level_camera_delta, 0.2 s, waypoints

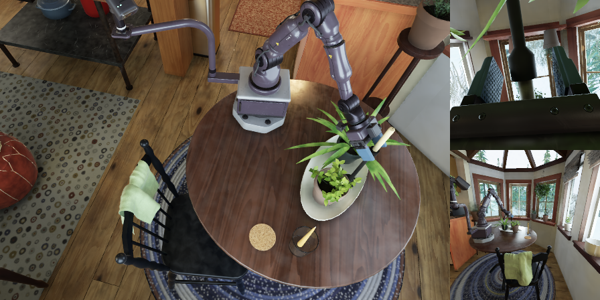R 494 831 505, 55 60 -57, 72 0 69, 64. Camera 1804, 1 86 52, 100 -1 0

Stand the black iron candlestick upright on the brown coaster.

R502501500500500500456
